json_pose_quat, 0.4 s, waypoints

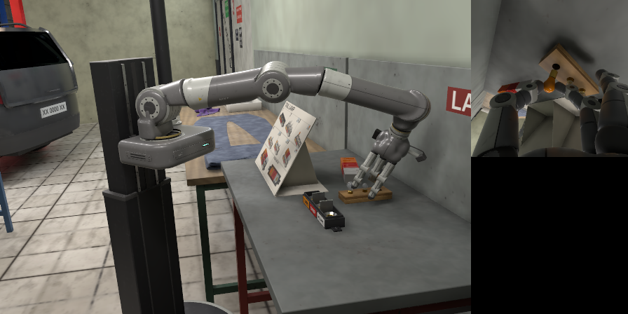R 655 373 78, -41 27 -87, -12 -96 -24, 18, tips 0 -23 175, 30 94 176, 0 19 177, -30 94 176. Base. Camera 1049 -925 533, -58 77 -28, 81 58 -6
{"arm": {"position": [0.655, 0.373, 0.078], "rotation": [0.131, -0.967, 0.034, 0.217], "gripper": 0.018, "thumb": [0.000, -0.023, 0.175], "index": [0.030, 0.094, 0.176], "middle": [0.000, 0.019, 0.177], "ring": [-0.030, 0.094, 0.176]}, "base": [0.000, 0.000, 0.000]}

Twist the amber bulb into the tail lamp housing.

{"arm": {"position": [0.658, 0.372, 0.073], "rotation": [0.138, -0.964, 0.033, 0.225], "gripper": 0.004, "thumb": [0.000, -0.013, 0.173], "middle": [0.000, 0.007, 0.172]}, "base": [0.001, 0.000, 0.000]}
